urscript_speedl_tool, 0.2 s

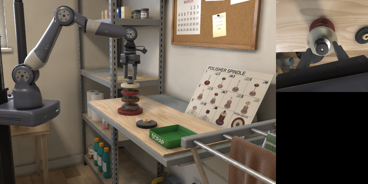R -42 229 1485, -1 100 0, 67 0 -74, 60. Base. Camera 1277, 0 21 98, 100 0 0

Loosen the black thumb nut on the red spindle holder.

speedl(in_tool([0.000, 0.000, 0.000, 0.00, 0.00, -0.02]), a=5)
rq_move(116)
set_base([0.000, 0.000, 0.00])
